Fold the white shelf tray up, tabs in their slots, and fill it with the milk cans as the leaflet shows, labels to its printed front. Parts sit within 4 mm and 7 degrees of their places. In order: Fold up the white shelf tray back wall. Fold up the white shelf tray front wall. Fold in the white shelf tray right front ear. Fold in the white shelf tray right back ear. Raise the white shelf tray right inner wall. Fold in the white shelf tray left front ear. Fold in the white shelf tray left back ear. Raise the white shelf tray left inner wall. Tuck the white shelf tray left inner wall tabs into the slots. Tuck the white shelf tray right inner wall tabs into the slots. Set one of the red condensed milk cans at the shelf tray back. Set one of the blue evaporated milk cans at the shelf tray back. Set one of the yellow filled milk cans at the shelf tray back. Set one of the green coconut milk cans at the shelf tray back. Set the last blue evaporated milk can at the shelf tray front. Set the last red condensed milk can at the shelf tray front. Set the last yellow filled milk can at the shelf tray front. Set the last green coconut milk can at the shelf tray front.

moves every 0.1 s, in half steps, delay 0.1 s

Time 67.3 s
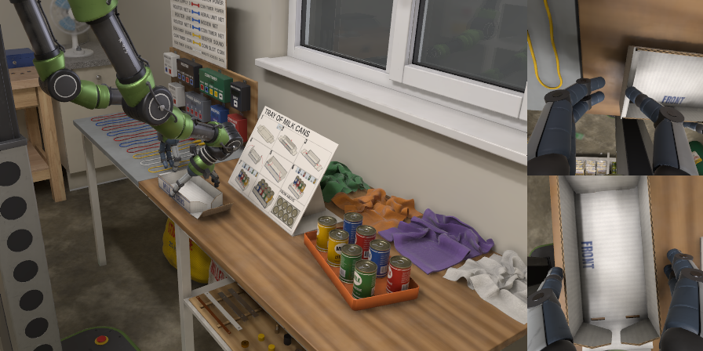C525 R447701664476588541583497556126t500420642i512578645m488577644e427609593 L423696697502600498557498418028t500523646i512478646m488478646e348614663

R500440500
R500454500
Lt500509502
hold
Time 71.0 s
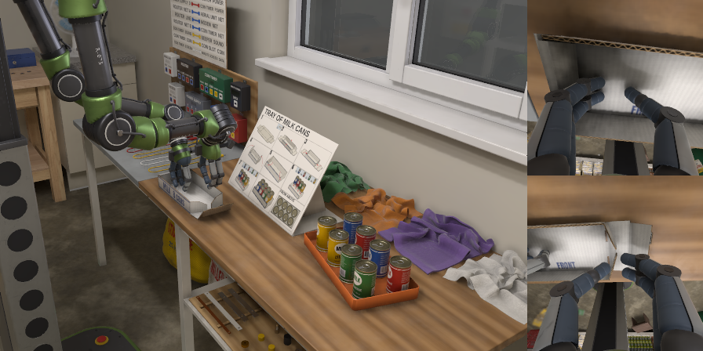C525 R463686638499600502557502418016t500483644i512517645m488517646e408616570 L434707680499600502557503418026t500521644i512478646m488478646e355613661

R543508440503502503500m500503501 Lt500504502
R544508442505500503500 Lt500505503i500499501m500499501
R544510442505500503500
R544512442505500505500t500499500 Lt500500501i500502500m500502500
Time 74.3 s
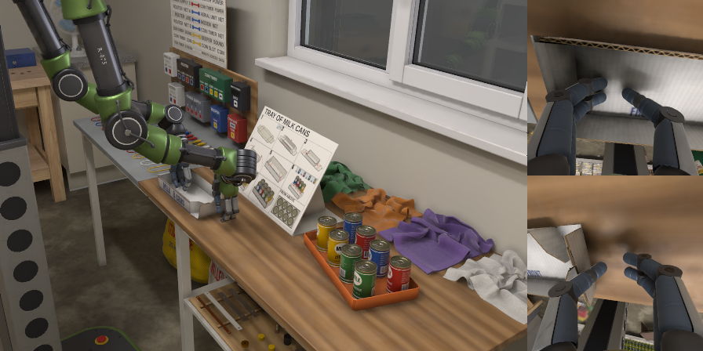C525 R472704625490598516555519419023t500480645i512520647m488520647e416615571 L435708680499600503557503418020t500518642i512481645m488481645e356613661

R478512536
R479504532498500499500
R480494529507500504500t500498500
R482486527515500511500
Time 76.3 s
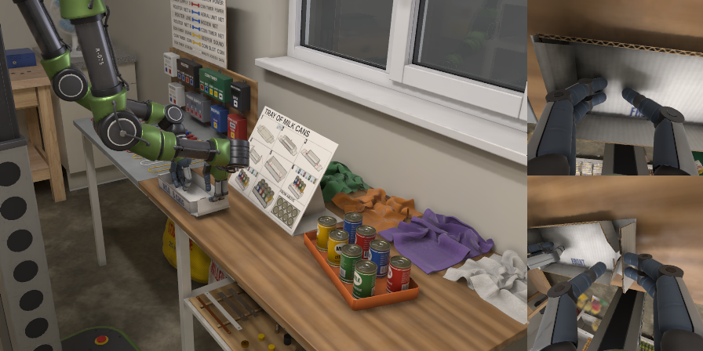C525 R464691638481594529553534422024t500479645i512520646m488520647e411616570 L435708680499600503557503418020t500518642i512481645m488481645e355613661

R486480520466500477500
R486508526463500476500
R484538526463500474500
R487558524465500475500
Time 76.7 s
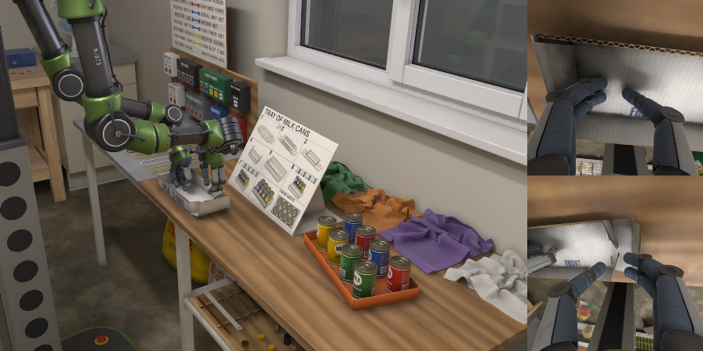C525 R462689640493599509556511418024t500479645i512520646m488520647e409616570 L435708680499600503557503418020t500518642i512481645m488481645e356613661

R490568519470500478500
R493566514478500485500
R495556512485500489500
R491540514490500494500
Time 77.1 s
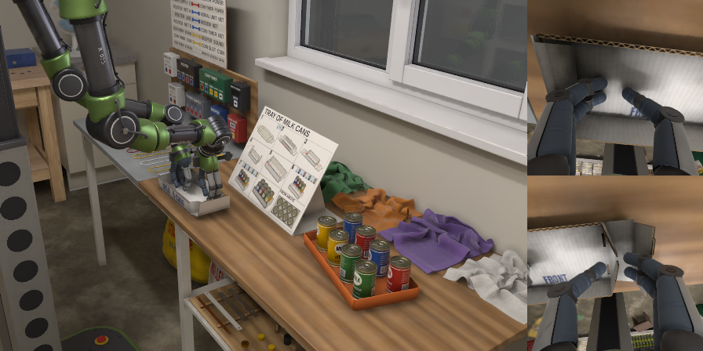C525 R461699643505600492556491418024t500479645i512520646m488520647e411616574 L435708680499600503557503418020t500518642i512481645m488481645e355613661

R487524522495500495500
R480512527495500495500
R479504532
R482500529
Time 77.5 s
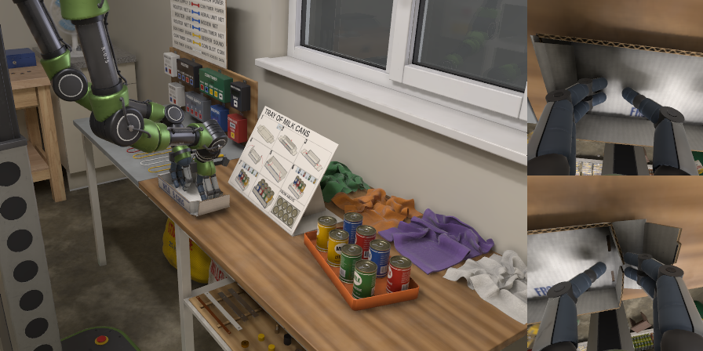C525 R458703646508599488555486418024t500479645i512520646m488520647e412615576 L435708680499600503557503418020t500518642i512481645m488481645e355613661

R487498522
R493486514
R497466507
R499444502502500501500
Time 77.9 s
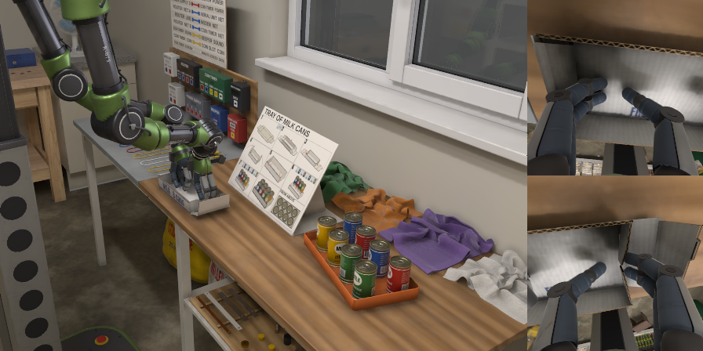C525 R456702649509599488555485418024t500479645i512520646m488520647e412615577 L435708680499600503557503418020t500518642i512481645m488481645e355613661

R501428498505500505500
R506418492512500509500
R514414482520500514500
R516428480520500514500
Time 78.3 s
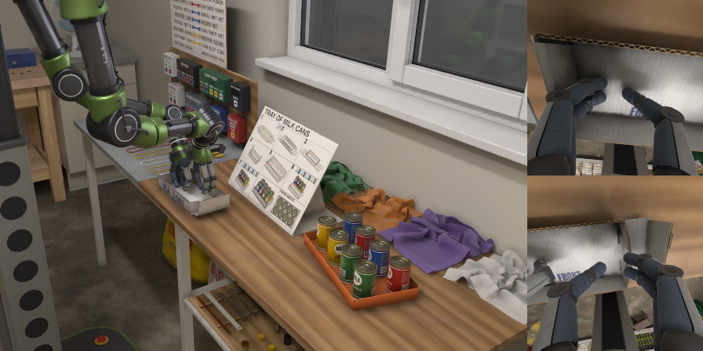C525 R457690648505600493556491417024t500479645i512520646m488520647e409616573 L435708680499600503557503418020t500518642i512481645m488481645e355613661

R511456485
hold
hold
hold
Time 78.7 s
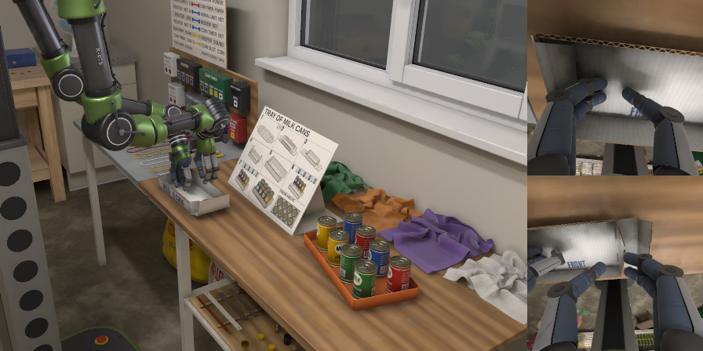C525 R458683646500600500556500417024t500479645i512520646m488520647e408616571 L435708680499600503557503418020t500518642i512481645m488481645e356613661

R500500502
R501500498502500501500
R514500480510500508500 L489528498
R528502461522500515500 L486532495
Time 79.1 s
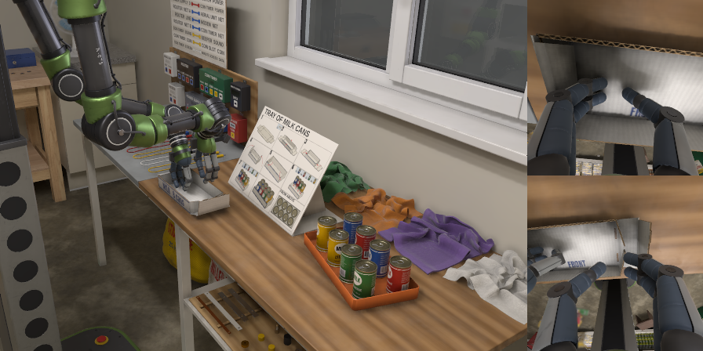C525 R459683645499600502556502417024t500479645i512520646m488520647e408616570 L435708680499600503557503418020t500518642i512481645m488481645e355613661

R540512443530500522500
R545526438534500523500 L486532495
R539546450534500523500 Lm500500501
R527564465529500520500 Lt500502502i500500501
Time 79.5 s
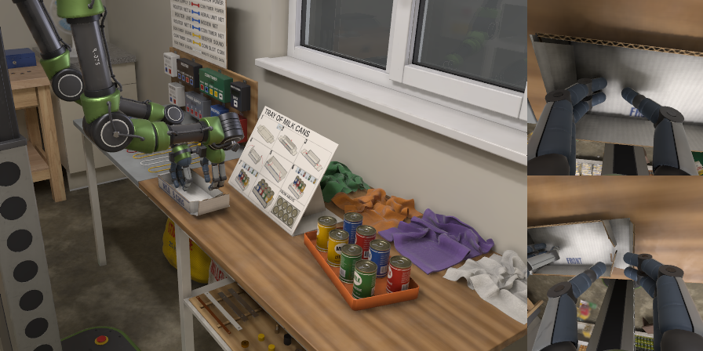C525 R465686636487597520554524420024t500479645i512520646m488520647e410616569 L435708680499600503557503418020t500517642i512480645m488480645e355613661

R514576482520500514500
R505580495
R500576502
R496568507
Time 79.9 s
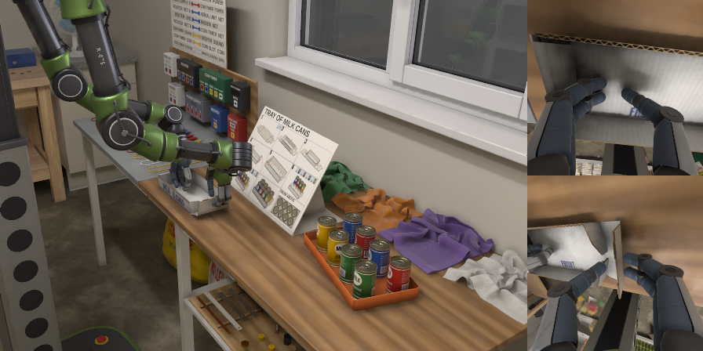C525 R466699634481594529553535422024t500479645i512520646m488520647e416615572 L435708680499600503557504418020t500517642i512480645m488480645e355613661

R492548516
R485528522
R485506524500500500500
R487494524
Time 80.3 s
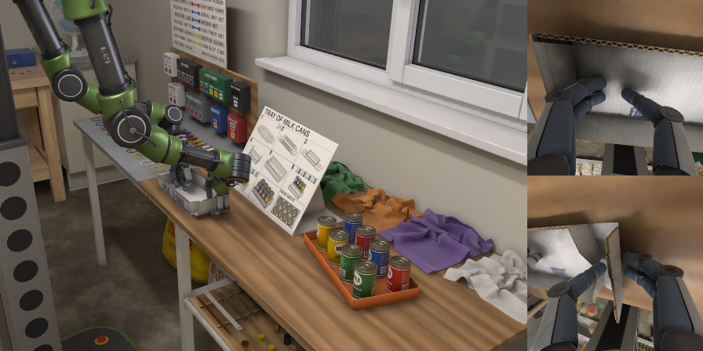C525 R465705637481594528553534422024t500479645i512520646m488520647e419615574 L435708680499600504557504418020t500517642i512480645m488480645e355613661

R487484522498500499500
R484480526495500495500i500499500
R480478529488500491500i500499500
R477480534483500488500t500504499i500497499m500496499
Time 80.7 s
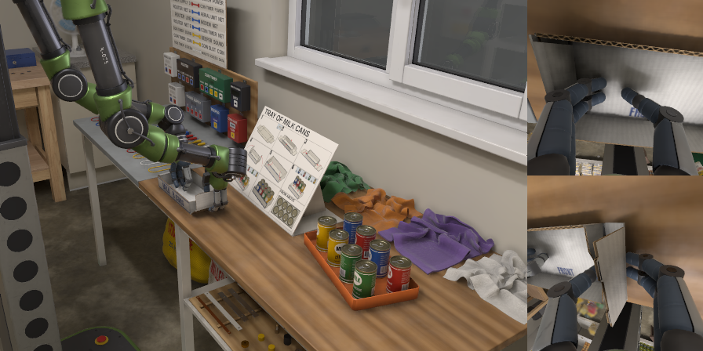C525 R462702640483595526553531421025t500479645i512521646m488521647e415615573 L435708680499600504557504418020t500517642i512480645m488480645e355613661

R477484534478500485500t500506498i500496499m500494498
R479490534478502485500t500500501i500499500m500499499
R484494526480502486500
R492496516486500491500t500496501m500501500
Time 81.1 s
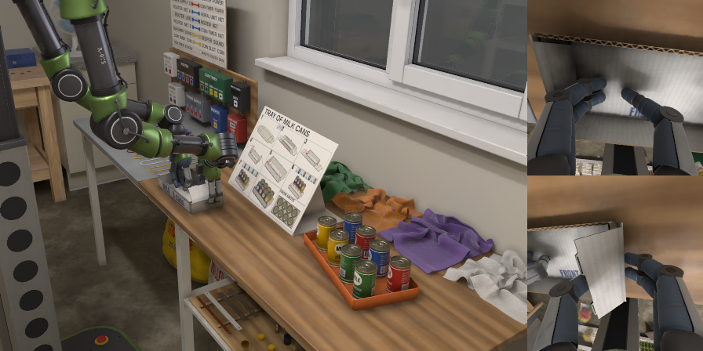C525 R459700645491599513555516418023t500481645i512521646m488521646e412616573 L435708680499600504557504418020t500517642i512480645m488480645e355613661

R503486497495500497500t500498500m500499500
R517468477502500501500i500498500
R531444458
R539426446m500498500
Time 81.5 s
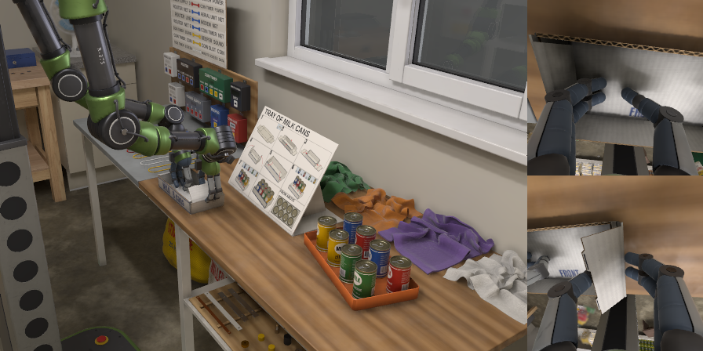C525 R461695642492599512555515418025t500479645i512521647m488521647e410616571 L435708680499600504557504418020t500517642i512480645m488480645e355613661

R546430434505500505500
R550446426510500508500
R549486429515500513500
R542528441520498516500
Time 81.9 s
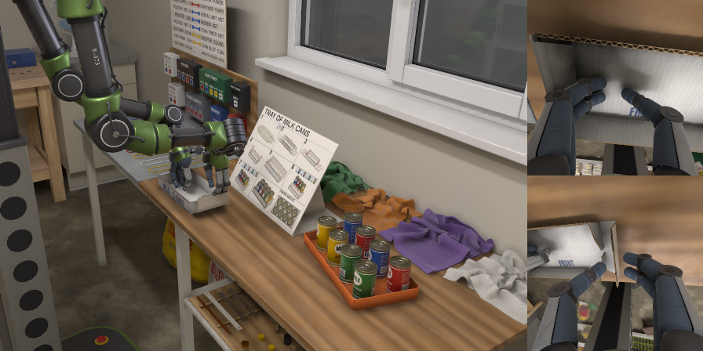C525 R469686631489598518554521419024t500479645i512520647m488520647e410616569 L435708680499600504557504418020t500517642i512480645m488480645e355613661

R530564460522498515500
R518580479519500512500
R506562492512500507500
hold
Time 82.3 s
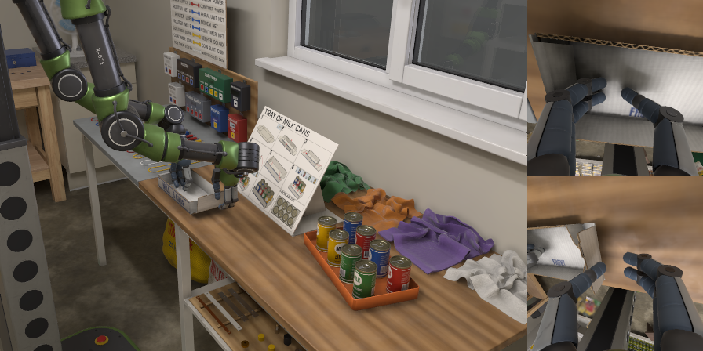C525 R472697626481594529553535422024t500479645i512520647m488520647e418615571 L435708680499600504557504418020t500517642i512480645m488480645e355613661

R500512500
hold
hold
hold
R495520512500500502500 L486534495
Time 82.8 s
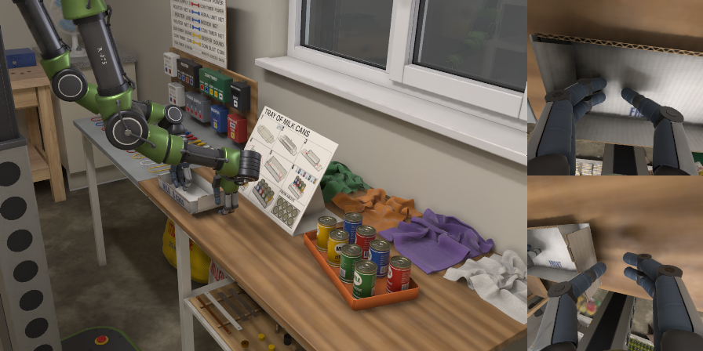C525 R472698625481594529553535423024t500479645i512520647m488520647e419615571 L435708680499600504557504418020t500517642i512480645m488480645e355613661

R488534519503500503500
R482536527505500505500
R483522531
R481506531505500503500
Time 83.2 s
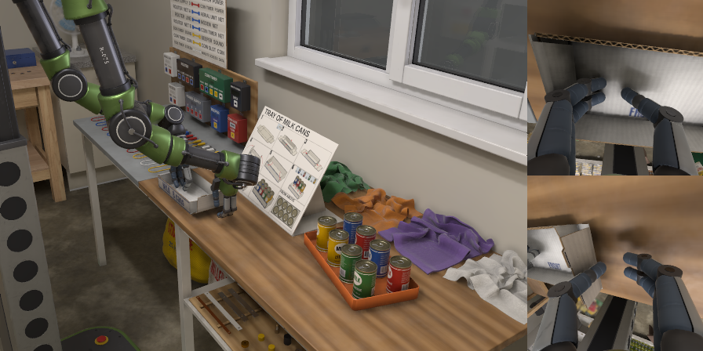C525 R470702628479593531552538423024t500479645i512520647m488520647e421614572 L435708679499600504557504418020t500517642i512480645m488479645e355613661

R481492531505500503500
R479484532507500504500
R479480534507500504500
R477478534505500505500t500495502
